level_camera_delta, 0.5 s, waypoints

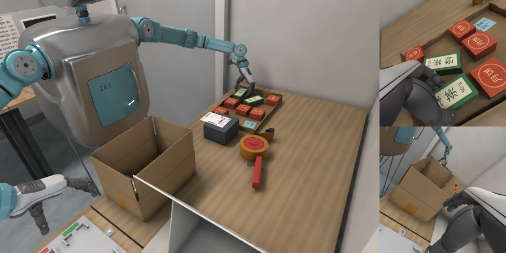R -302 440 332, 11 98 15, 67 -19 72, 96, tips 15 -12 123, 21 106 124, 4 106 125. L 244 604 1163, -35 94 -1, -79 -29 54, 43, tips 15 -18 124, 21 -76 125, 4 -77 125. Base. Camera 645, -4 57 82, 100 6 0

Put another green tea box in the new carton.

R500500500t500500500i500500500m500500500 L505437455477488486485t501484497i500511498m500506499 B500500500
